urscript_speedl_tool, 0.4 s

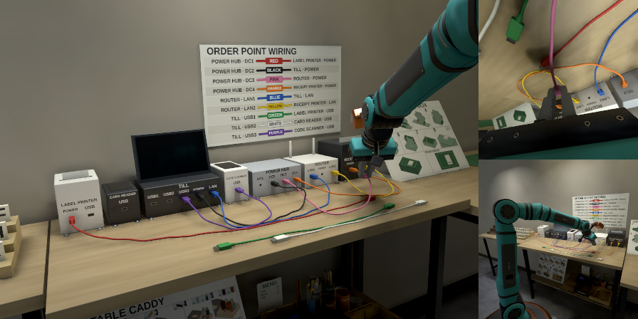R 349 252 1018, 1 82 57, -100 1 1, 12. Camera 330, -1 19 98, 100 5 0

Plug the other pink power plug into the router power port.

speedl(in_tool([-0.102, 0.060, 0.079, -0.36, 0.02, -0.53]), a=5)
rq_move(255)
